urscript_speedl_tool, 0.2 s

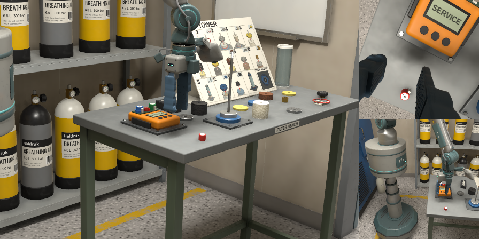R 20 427 1633, -1 100 0, 55 0 84, 45. Base. Camera 511, 1 28 96, 100 -4 0

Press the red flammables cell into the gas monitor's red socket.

speedl(in_tool([-0.133, -0.007, 0.031, 0.01, 0.00, -1.80]), a=5)
rq_move(127)
set_base([0.000, 0.000, 0.00])
